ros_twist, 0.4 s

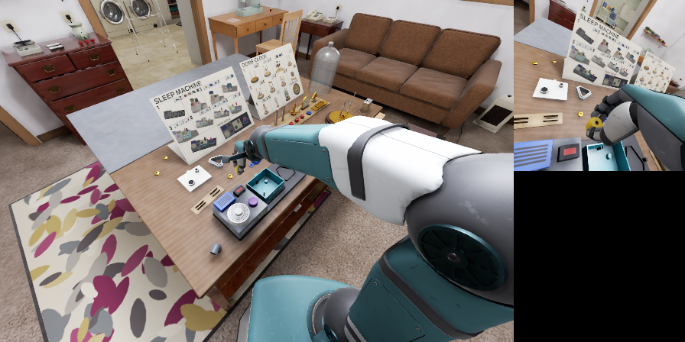R 444 294 158, -7 20 -98, 94 33 0, 18, tips 15 29 124, 24 61 126, 6 63 125. Base. Head 7 50. Camera 17 183 653, 64 8 -76, 12 -99 0

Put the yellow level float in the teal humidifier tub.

twist: {linear: {x: -0.028, y: -0.166, z: -0.097}, angular: {x: 0.00, y: -0.01, z: -0.27}}
gripper: {position: 0.003}
thumb: {thumb_x: -0.001, thumb_y: -0.003, thumb_z: 0.002}
index: {index_x: -0.001, index_y: -0.001, index_z: -0.002}
middle: {middle_x: 0.000, middle_y: 0.000, middle_z: 0.000}
cmd_vel: {linear: {x: 0.000, y: 0.000}, angular: {z: 0.000}}
head: {pan: 0.00, tilt: 0.00}
